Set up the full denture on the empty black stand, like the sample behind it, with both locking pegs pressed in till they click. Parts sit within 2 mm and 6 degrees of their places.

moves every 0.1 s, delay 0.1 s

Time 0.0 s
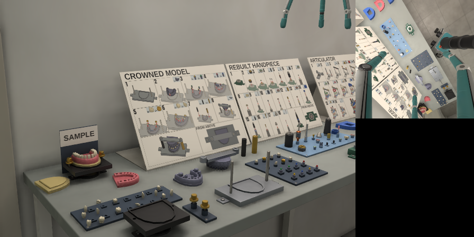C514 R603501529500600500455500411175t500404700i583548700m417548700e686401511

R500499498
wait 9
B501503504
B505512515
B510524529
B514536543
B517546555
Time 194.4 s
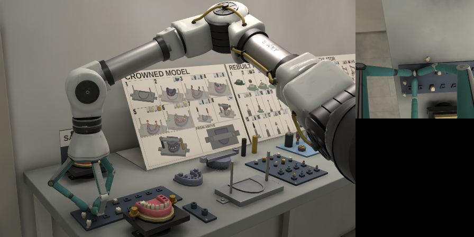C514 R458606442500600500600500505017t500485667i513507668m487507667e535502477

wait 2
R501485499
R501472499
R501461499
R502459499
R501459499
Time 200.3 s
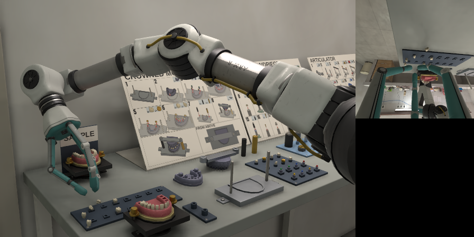C514 R457590443549570448587465535017t500485700i513508699m487508699e510516465

hold
hold
hold
R501503499
R501508499501500500500
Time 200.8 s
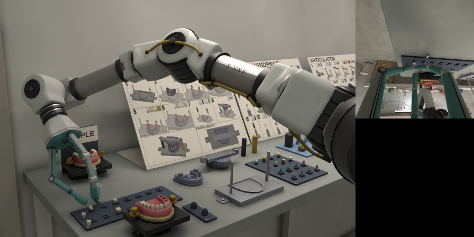C514 R457594443549571448587465534017t500485700i513508699m487508699e510518465

R501510499
R502510498
R502507498
R502504499500500500500
R501502499
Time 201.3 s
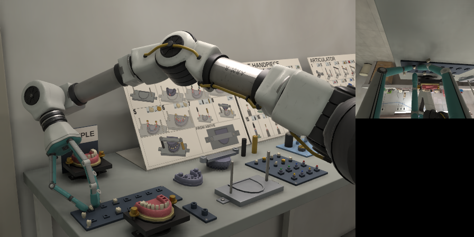C514 R457598443549571449587465534017t500485699i513508699m487508699e509519465

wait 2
R502500499i500499500
Rt500498501
hold
Rt500504500i496497500m504498500
hold
Rt500504500i496498500m504497500
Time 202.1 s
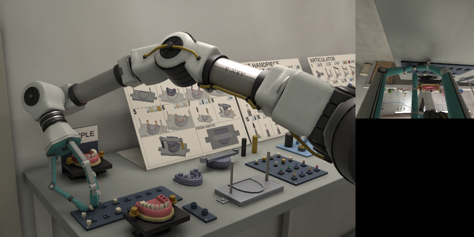C514 R457598443549571449587465534014t500487699i512507699m488507699e508520465

Rt500504500i496497500m504497500
Rt500499500i500499500m504497500
Rm504498500
Rm504498500
Rt500504499i495497498m503499498
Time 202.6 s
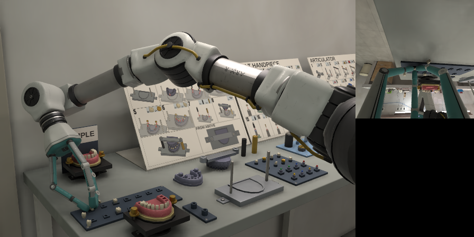C514 R457598443549571449587465534005t500489699i509505700m495503699e508520465

hold
hold
R502497499
R502495499m501499500
R502493499
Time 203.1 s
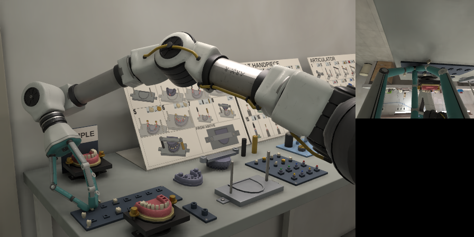C514 R457598443549571449587465534003t500490699i508505699m496502698e508520465

R502491499
R502488499
R502487499
hold
R502494499
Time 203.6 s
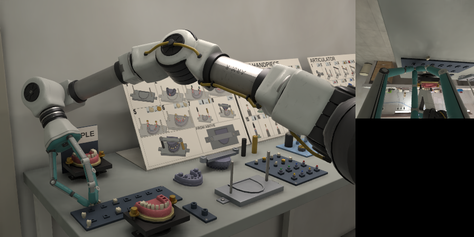C514 R457595443549571449587465534003t500491699i508505699m496502699e509518465

hold
hold
hold
hold
R501495499505508495500
R501492499511516489500i496496499
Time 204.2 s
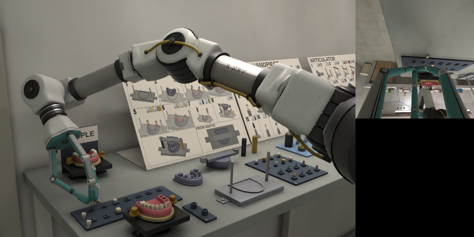C514 R457594443549571449587465534003t500491699i508505699m496502699e509518465

R500491500517526482500
R500493500522533477500
R500497502524537474500
R500498502526540473500
R500498502526540472500
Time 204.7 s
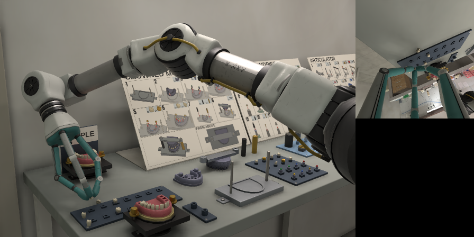C514 R457592444548571448577437486003t500491699i507505700m496502699e509515463

R500498501526541472500
R500499501526541471500
R500499502526541471500
R499498502526541471500
R499498502526541471500
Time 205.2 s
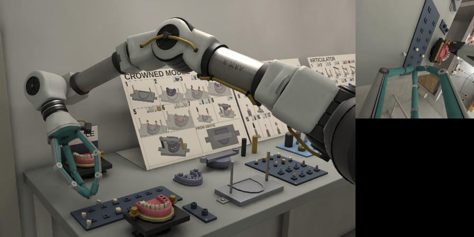C514 R456592445546571446521433429003t500491699i507505700m496502699e507512461

R500498501525541470500e494504493
R500498501525541470500
R500499502525541470500
R500499502525541470500e495505495
R500499501524541470500
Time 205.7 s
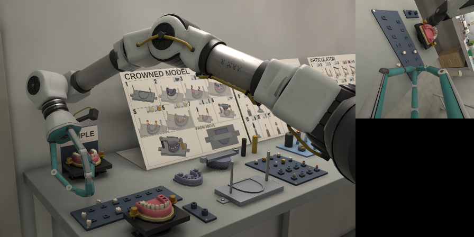C514 R455592446545571445451468419003t500491699i507505700m496502699e505510458

R500499501523541471500e495508499
R500499502523540471500e497510501
R500500501522537473500
R501504501518531477500
R501508500514524482500
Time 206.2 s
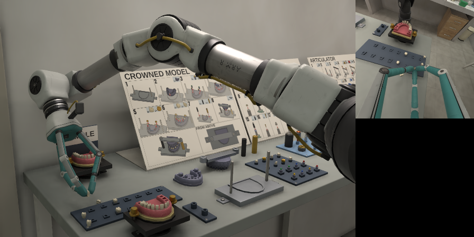C514 R454592447542571444411520459003t500491699i507505700m496502699e505509457

R501514500508515489500
R501516499
R502513499
R502506499
hold
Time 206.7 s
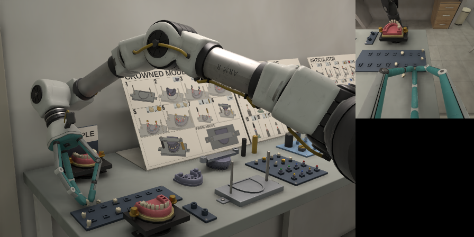C514 R454598447542571443409535477003t500491699i507505700m496502699e503512456

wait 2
R502500498
R501501498
hold
R501501499
R502501499
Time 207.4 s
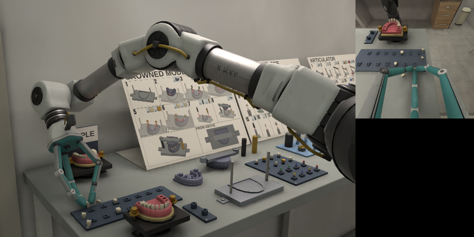C514 R454599447542571443409535477003t500491699i507505700m496502699e503513456

R502501499
hold
hold
hold
Rt500502500i498498499
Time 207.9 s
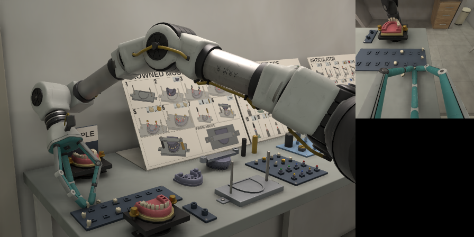C514 R454599447542571443409535477002t500490699i508504700m497502698e503513456

Rt500501500i499500500
Rt500499500i501501500m499501500
Rt500499499i501501500m498501500
Rt500498500i502501500m497502501
R502499498t500497500i503501500m495503501
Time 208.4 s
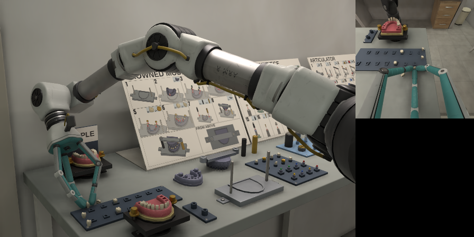C514 R454600448542571443409535477004t500489699i509505700m497501698e503513456

Rt500496500i504502499m489506501
Rt500498500m487508502
Rm488507503
Rm488508503
Rm488508503
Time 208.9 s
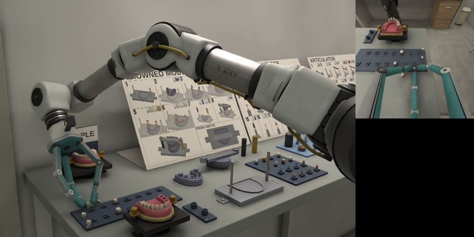C514 R454599447542571443409535477014t500485699i513507699m492504697e503513456

Rm487508503
hold
R501501500m486509504
Rt500499500m485509504
Rm485510504
Rm484510505
R502498500m483511505
R502494500
R501491500m483511505
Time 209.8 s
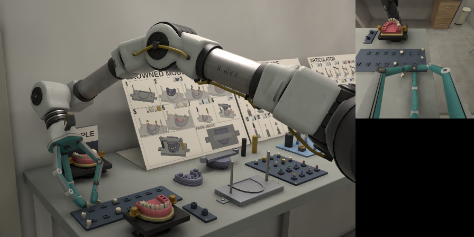C514 R454599447542571443409535477016t500484699i514508699m490506698e503513456

R501489499m484510504
R502492499m488507503
Rm492505502
R502498499m497502501
Rm499500500
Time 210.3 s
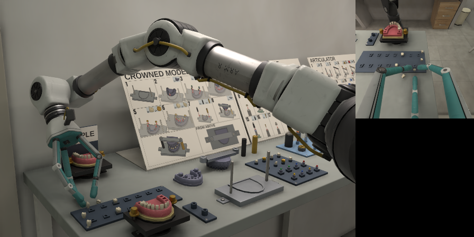C514 R454596447542571443409535477026t500484699i514508699m477514702e504511456

Rm501498500
Rm502497500
Rm504496499
Rm507496498
Rm507497498
R501498498
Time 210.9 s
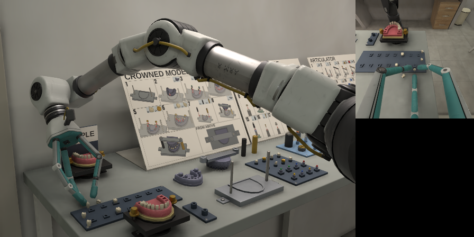C514 R454596447542571443409535477021t500484699i514508699m483509701e503511456

Rm502499499
hold
R502498498
hold
hold
R503493498498492508500
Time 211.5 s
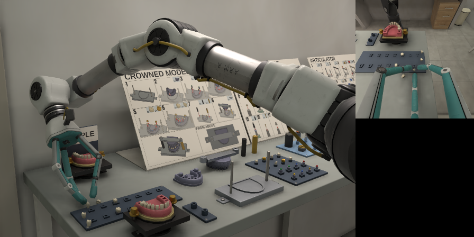C514 R453596447542571443409535477018t500484699i514508699m487508699e503511456

R503488497496483516500e511493510
R504486496493472525500e519489516
R504489496491465531500e522487517
R504493496491460533500e522487516
R504495496491456534500e523486514
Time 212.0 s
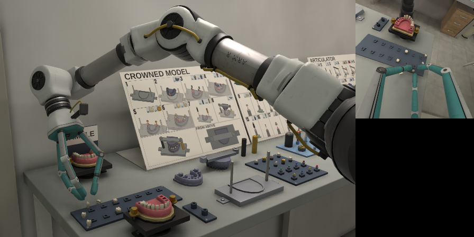C514 R454593447537578450416506447018t500484699i514508699m487508699e510506460

R505495495492454533500
R504496495493452532500
R504496495494451531500
R504496495496450529500
R505497495497449528500
